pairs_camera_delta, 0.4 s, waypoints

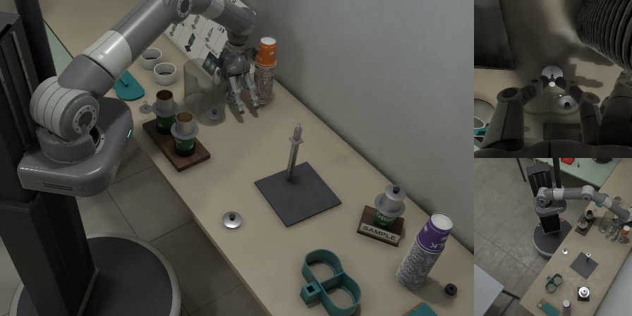R -29 -239 1845, -14 72 68, 57 62 -54, 11, tips 0 -20 176, 30 122 159, 0 14 179, -30 119 162. Base. Camera 1217, 6 -69 -73

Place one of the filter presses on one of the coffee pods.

position x=+2 y=-23 z=-24 grip=-11 thumb thumb_x=+0 thumb_y=+5 thumb_z=-2 index index_x=+0 index_y=-7 index_z=+6 middle middle_x=+0 middle_y=-8 middle_z=-4 ring ring_x=+0 ring_y=-3 ring_z=+3
